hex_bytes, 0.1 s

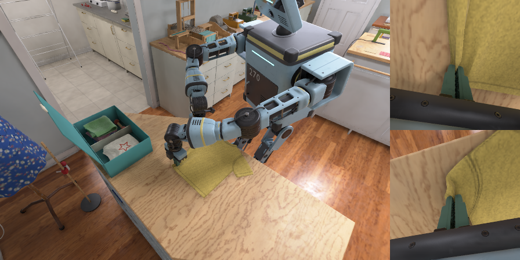R 25 789 778, 0 100 0, 70 0 -71, 4. L -88 800 578, 0 100 -1, 69 -1 -72, 3. Base. Camera 818, 0 70 71, 100 0 0

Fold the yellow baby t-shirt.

7FB82379D800800800F788008047DE800800800F7C800800800
